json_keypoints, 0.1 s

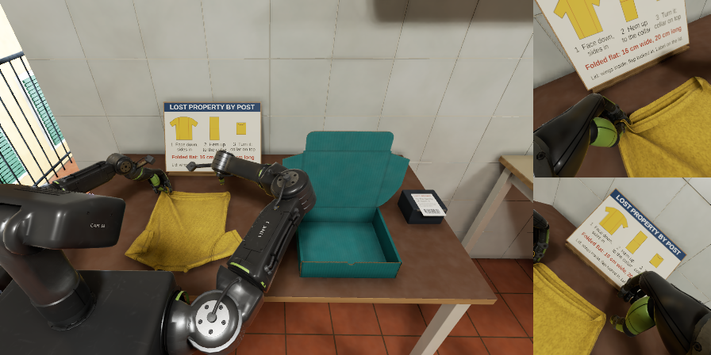R 667 -126 915, 25 5 -97, 95 17 26, 34, tips 15 22 124, 21 71 126, 4 71 125, -12 72 122, -27 74 109. L 670 105 833, -14 -37 -92, -99 10 11, 0, tips 15 -53 118, 23 -60 127, 4 -56 126, -12 -50 121, -27 -52 109. Base. Camera -219 -316 1572, 80 2 -60, 2 -100 -1
{"right": {"points": [636.9, -132.3, 1030.4, 641.8, -130.3, 907.6, 692.9, -121.3, 921.5], "thumb": [15.3, 22.3, 124.3], "index": [21.2, 71.1, 125.6], "middle": [3.8, 71.1, 125.3], "ring": [-12.3, 71.6, 121.7], "little": [-27.3, 73.8, 109.2]}, "left": {"points": [686.3, 149.8, 943.4, 659.8, 106.4, 834.3, 679.5, 104.3, 832.2], "thumb": [15.3, -53.3, 118.4], "index": [23.4, -59.6, 126.5], "middle": [4.1, -56.3, 125.9], "ring": [-12.1, -50.0, 121.3], "little": [-27.2, -51.6, 109.1]}, "base": [0.0, 0.0, 0.000]}

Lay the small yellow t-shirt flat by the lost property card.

{"right": {"points": [636.9, -132.3, 1030.4, 641.8, -130.3, 907.5, 693.0, -121.4, 921.5], "thumb": [15.3, 23.0, 124.3], "ring": [-12.3, 71.7, 121.7], "little": [-27.3, 74.0, 109.2]}, "left": {"points": [687.1, 148.6, 944.7, 661.6, 106.6, 834.8, 681.4, 104.5, 832.8], "thumb": [20.2, -76.2, 103.5], "index": [19.2, -32.7, 114.0], "middle": [4.6, -44.4, 119.4], "ring": [-12.1, -49.9, 121.3], "little": [-27.6, -52.5, 109.1]}, "base": [0.2, 0.1, 0.000]}
